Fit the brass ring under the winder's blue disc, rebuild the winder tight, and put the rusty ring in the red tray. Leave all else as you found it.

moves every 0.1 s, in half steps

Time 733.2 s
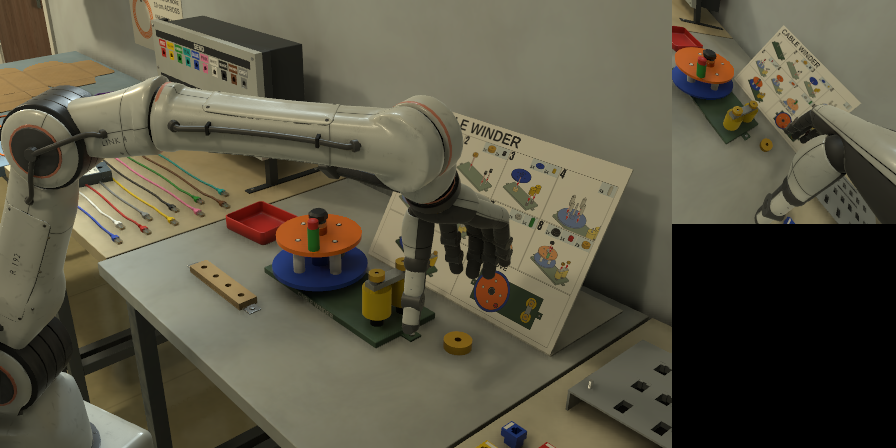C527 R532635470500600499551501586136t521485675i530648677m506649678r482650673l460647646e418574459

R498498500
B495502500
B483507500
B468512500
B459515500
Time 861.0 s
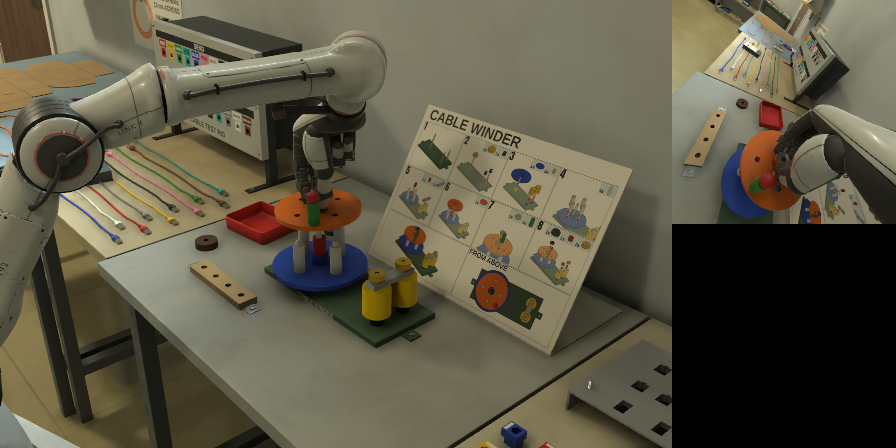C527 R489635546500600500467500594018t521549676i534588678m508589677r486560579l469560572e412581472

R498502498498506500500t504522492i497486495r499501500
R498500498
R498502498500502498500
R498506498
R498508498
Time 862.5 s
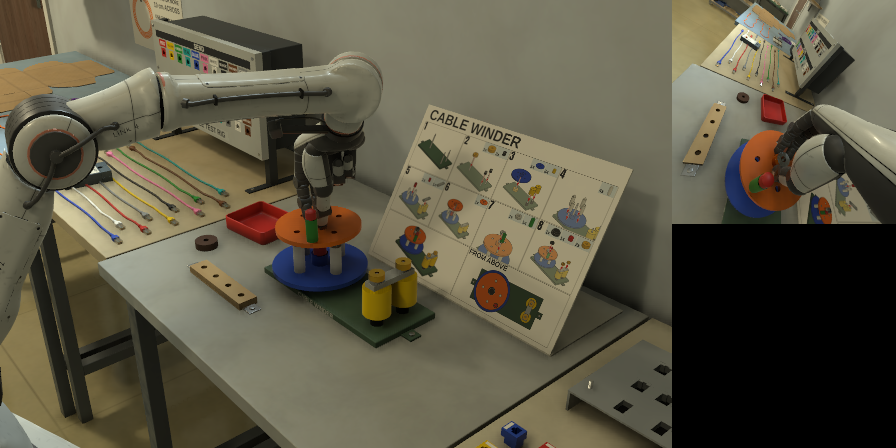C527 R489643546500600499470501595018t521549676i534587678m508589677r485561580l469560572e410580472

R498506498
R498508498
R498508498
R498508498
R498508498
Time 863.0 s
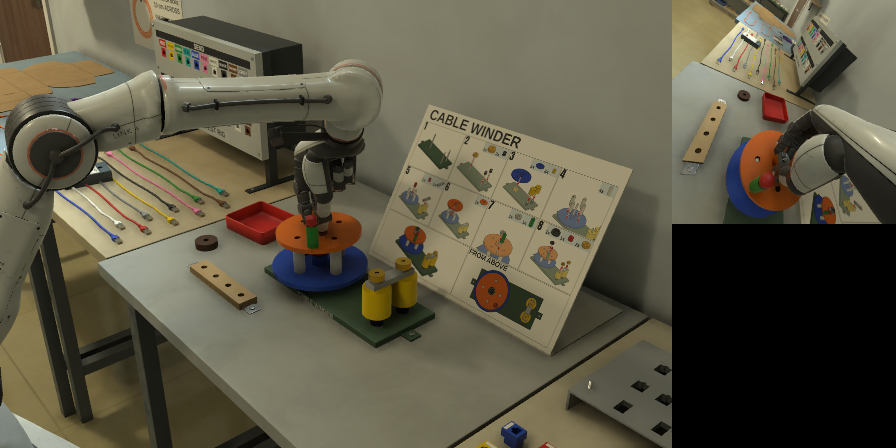C527 R489646546500600499470501595018t521549676i534587678m508589677r485561580l469560572e410580472

R498508498
R498506498
R497504496
R498496498
hold
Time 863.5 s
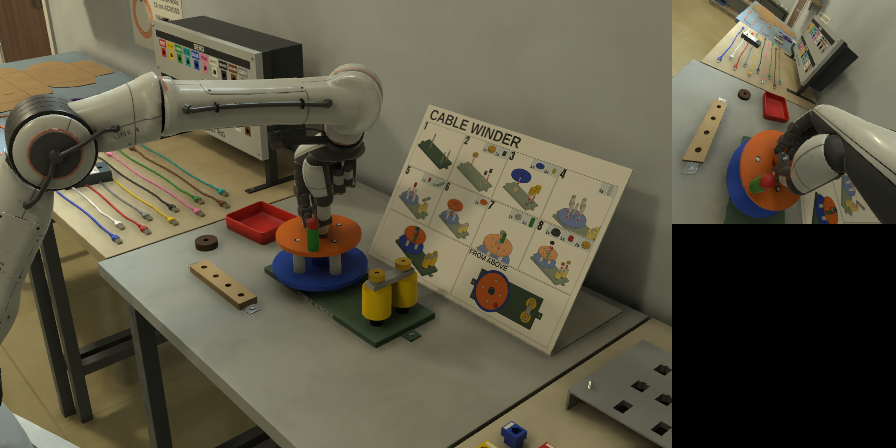C527 R489647546500600499470501595018t521549676i534587677m508589677r485561580l469560572e410580472

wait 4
R497498496t502512497i498493498m500495499
Rt501500500i500499500m500499500
Rt500499500i500501500m500501500
Rt500499500i500501500m500501500
R500500498t500498500i500502500m500502500
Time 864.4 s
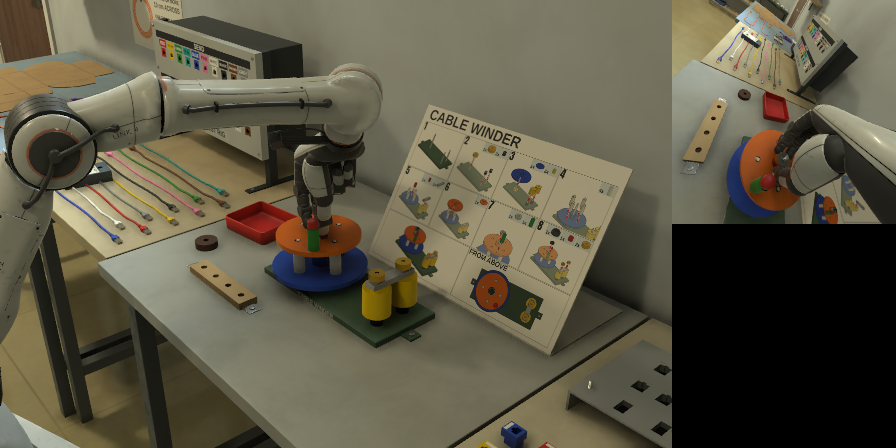C527 R489647546500600499470501595022t520547676i534589678m508591678r485561580l469560572e410580472

R498496498t500498500i500502500m500503500
R498472498t501490500i500508500m500509500r500497504l501497503
R498444498i499509500m501510500r501496505l500498504
R498418502i500506500m501506500r500499507l501497508
R499412510t500497500i500501500m501500500r500499505l501499505
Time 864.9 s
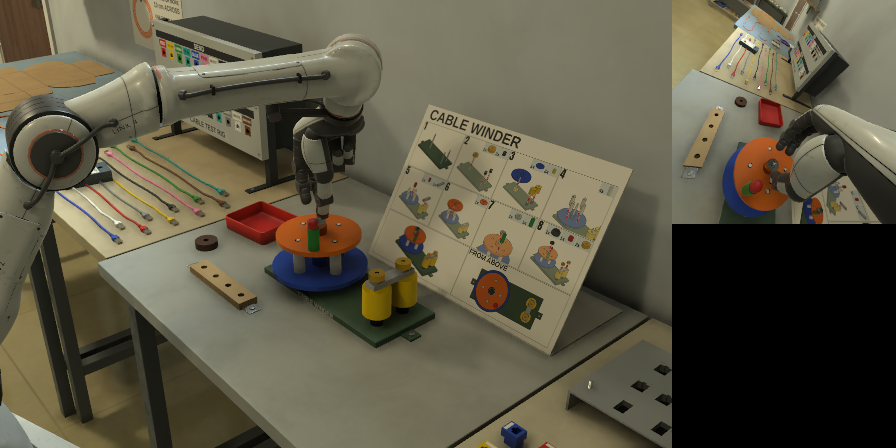C527 R489634546500600499470501595041t521537676i534598678m509601678r486558586l469556578e410580472

R501434532m500497500
R504472556r500500503l501500502
R507512576r500500503l500500502
R507540588r500500503l500500502
R507554592502502500500r500500503l500500503
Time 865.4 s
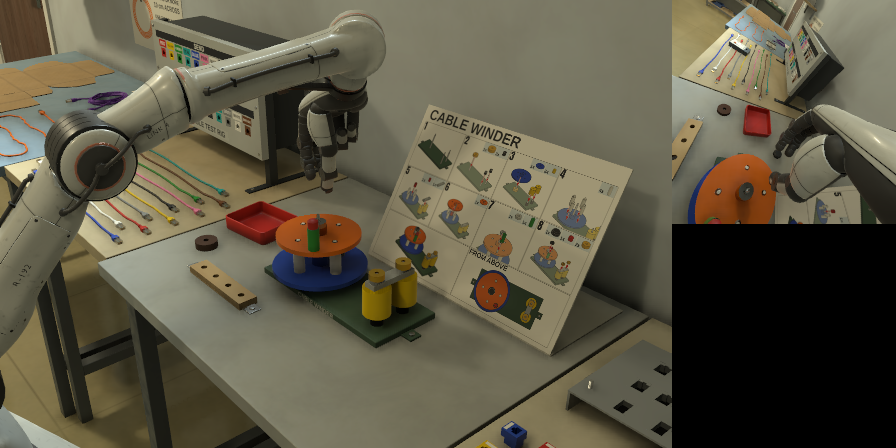C527 R491633564500600498470502595040t521536676i534597678m509598678r486557591l469556582e418588481

R507558590r500500503
R508560586r500500503
R508564584l501499501
R507570574
R505576562
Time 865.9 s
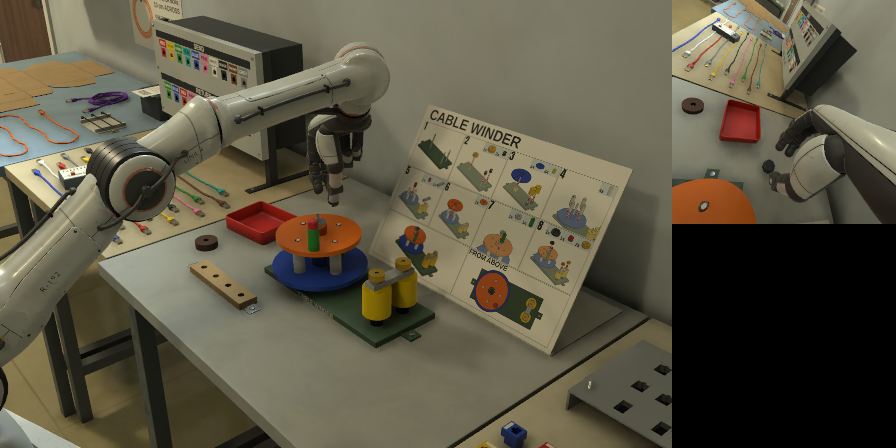C527 R493651586500600498471501596040t521536676i534597678m509598678r486557594l470555585e426603494

R503564538
R500546516
R501522504
R500508500
hold
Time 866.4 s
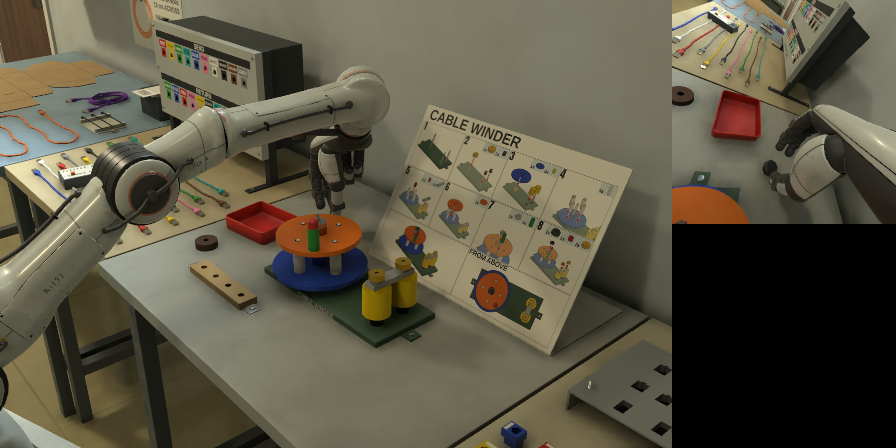C527 R493660590500600499471501596040t521536676i534597678m509598678r486557594l470555585e427605497

hold
R500518498502500500500
R499538496
R499544496
R498536498
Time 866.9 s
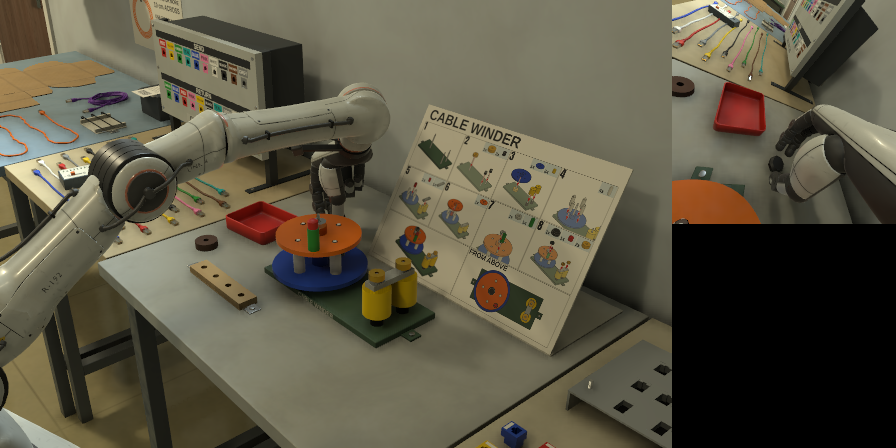C527 R493667590500600500471500596040t521536676i534597678m509598678r486557594l470555585e426604496

R500524498
R498514498
R498506500
hold
hold
R500500498
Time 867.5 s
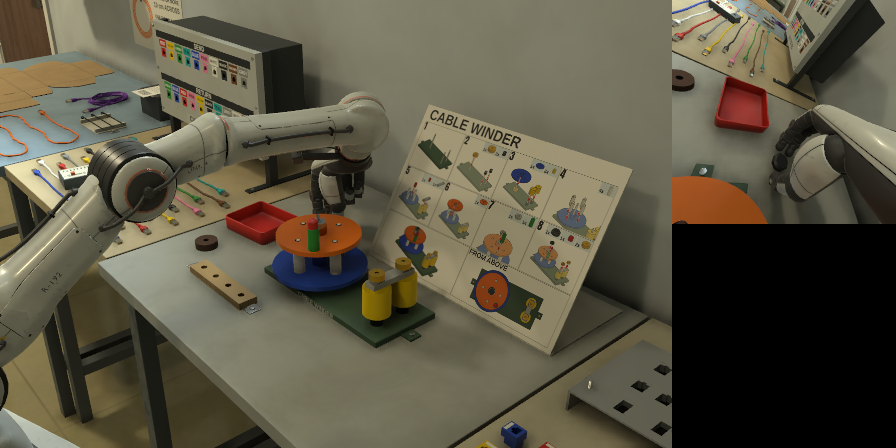C527 R493670590500600500471500596040t521536676i534597678m509598678r486557594l470555585e426604496

Rt500502500i500497500m500498500
Rt500504500i500495500m500496500
Rm500496500
Rt500504500i500495500m500496500
Rt500504500i500495500m500496500
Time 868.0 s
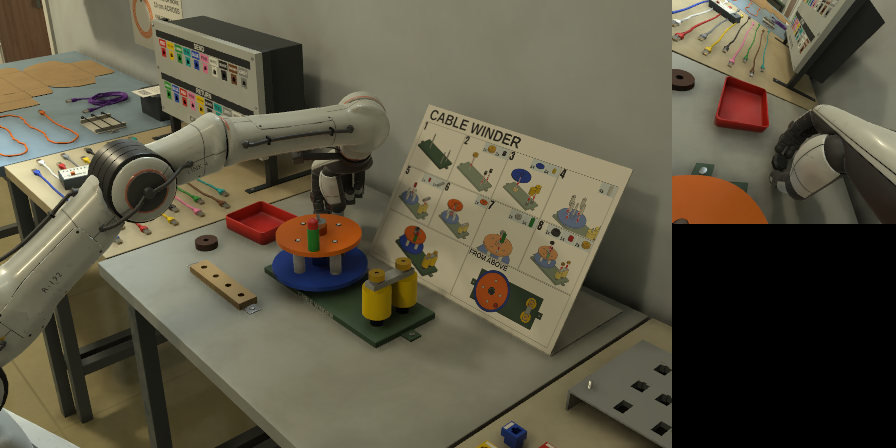C527 R494670590500600500471500596032t521539677i534591678m509593678r486557594l470555585e426604496

Rt500504500i500495500m500496500
Rt500504500i500495500m500496500
Rt500500499i499500500m500496500
Rm500499500
Rt501508498i499496499m500498499r500500499l500500499
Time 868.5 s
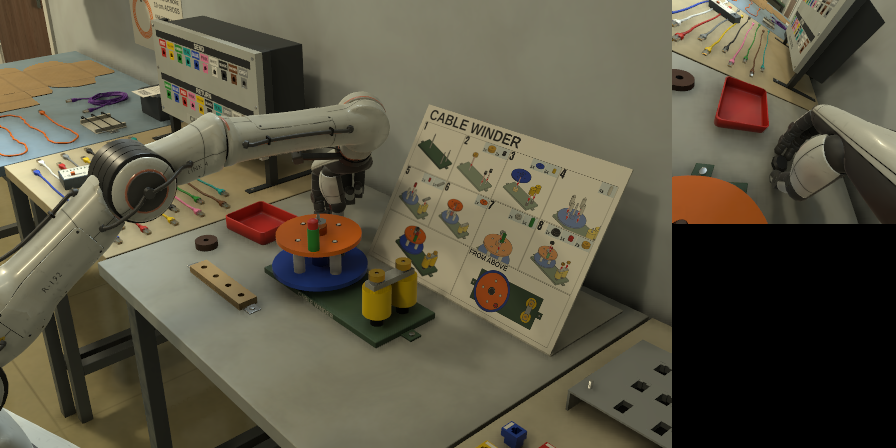C527 R493671590500600500471500596029t521539676i533589678m509589678r486557594l470555585e426604496

Rt501515497i499492498m500496498r500500496l501501496
R498498498t502520496i499490497m500493497
R498496498t501518496i499490497r500500496l501501496
R498492498t501516496r500500496l501501496
R500484498m500492497r500500496
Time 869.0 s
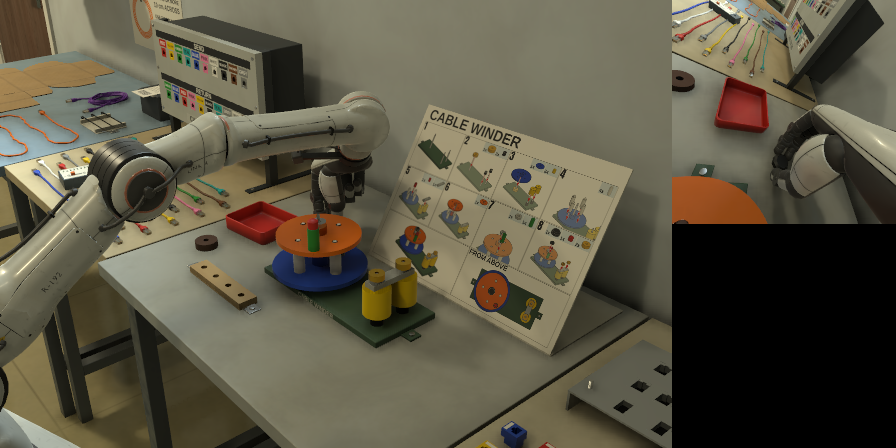C527 R493670590500600500471500596025t521543676i534588678m509589678r486557588l470557579e426604496

R500462498r500501496l500501497
R497438496r500501496l500501497
R496414488
R497402476500498500500r500501496l500501497
R493408452500494500500
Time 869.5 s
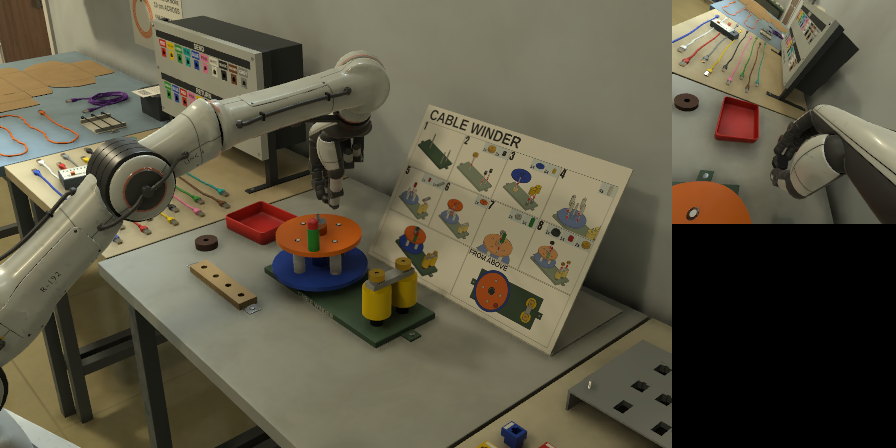C527 R493650586501600501470500595024t521543676i534588678m509589678r486558582l470558574e426603495

R492424428500490500500
R491436410498488502500r499502498l500501498
R488444403498486502500
R488454401498486502500
R487462397498486500500
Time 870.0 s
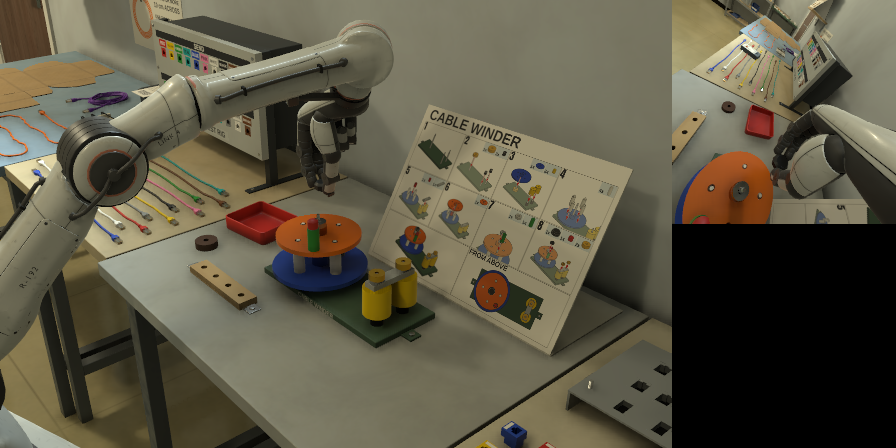C527 R491634562501600502459499591024t521543676i534588678m509589678r486560580l469559572e421591483

R488478405496486503500
R490494419496488503500
R495518448
R494530475496496503500
R497524490
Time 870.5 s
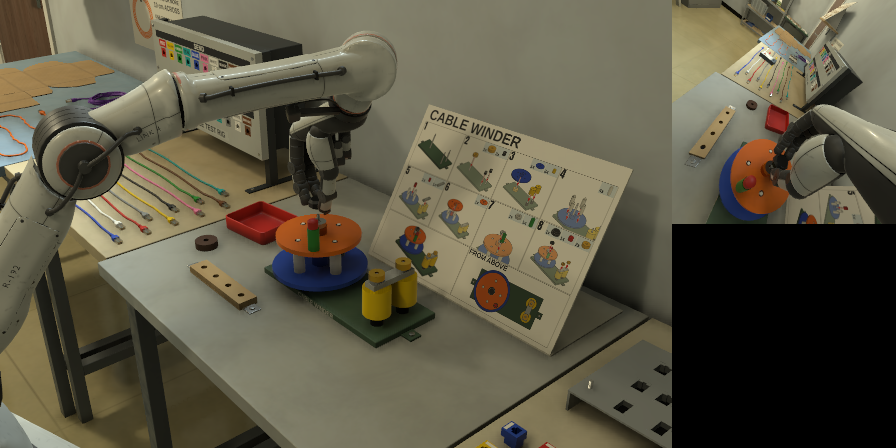C527 R489636547500600501452500588024t521543676i534588678m509589678r486560580l469559572e417585475

hold
R497500496
hold
hold
R498500498
R498504500
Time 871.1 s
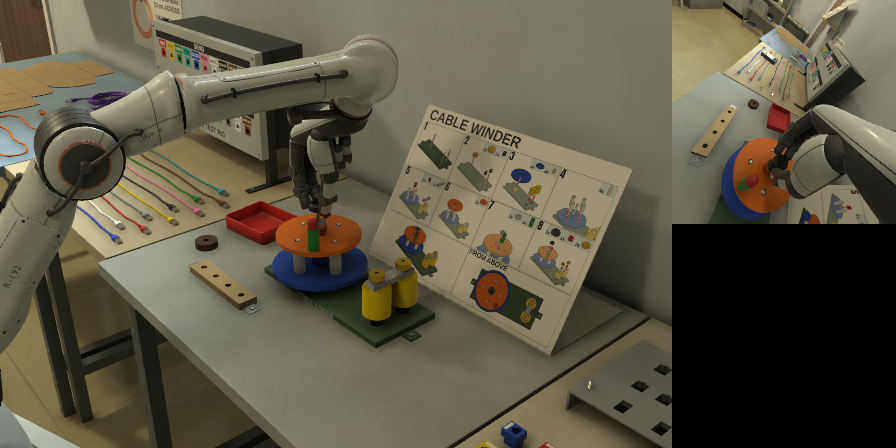C527 R489637546500600500452500588024t521543676i534588678m509589678r486560580l469559572e417585475

R496508501
R498508498
R498508498
R498508498
R498510498
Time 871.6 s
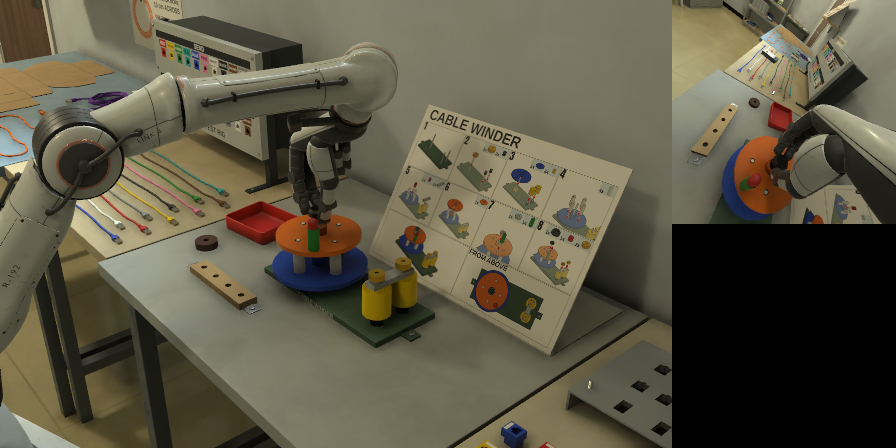C527 R489640547500600500452500588025t521543676i534588678m509589678r486560580l469559572e417585475

R498508498
R498504498
R500504498
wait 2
R500502498500520500500
R500500498500540500500
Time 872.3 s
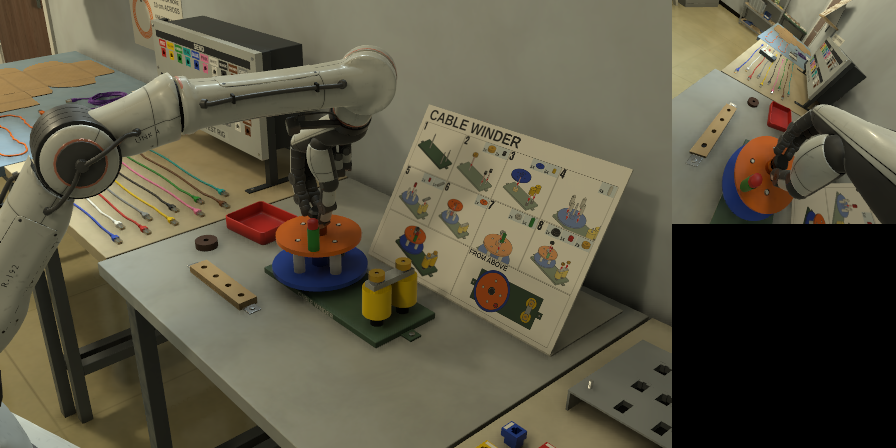C527 R489640547499600500457500590024t521542676i534587678m509588677r486560580l469559572e415584474

R498500498500558498500t503517496r500501499
R498500500500574498500
R500502498500578498500
R500502498500576498500
R500502498499572496500
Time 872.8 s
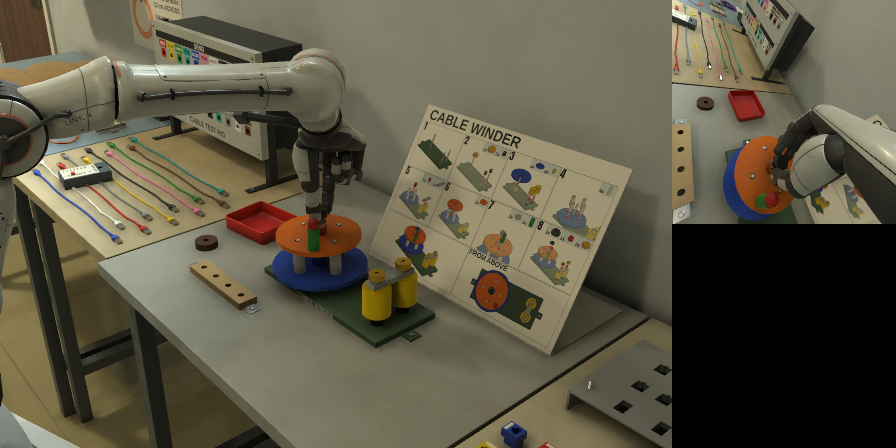C527 R489640547498600500514500599024t522542677i534587678m509588677r486561579l469559572e396573466

R498502498499566496500
R500502498499560496500
R500502498500552498500
R500500498500540498500
R500498498500520498500
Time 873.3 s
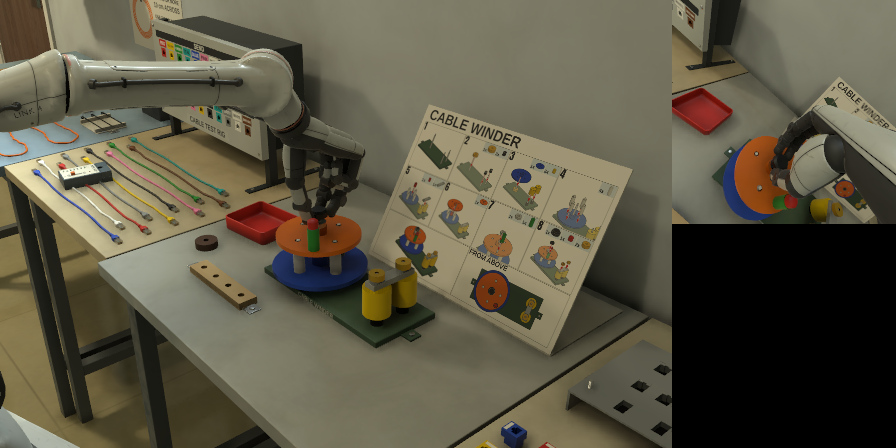C527 R489640547499600501567500574024t522542677i534587678m509588677r486561579l469559572e384570462

R500496498
R500496498498500498500
hold
R500496498
hold
